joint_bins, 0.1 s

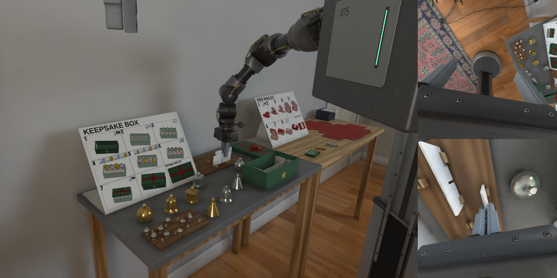R joints 49 79 -102 77 -37 3 51, 287 -672 59, 1 0 -100, -63 78 -1, 3. L joints 130 6 -116 72 -84 44 149, 571 116 574, 1 0 -100, 0 -100 0, 110. Torso joints 876. Base. Camera 485 585 546, -9 -95 -31, -100 9 3

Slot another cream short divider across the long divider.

134 137 133 140 118 125 126 0 128 128 128 128 128 128 128 255 128 128 128 128
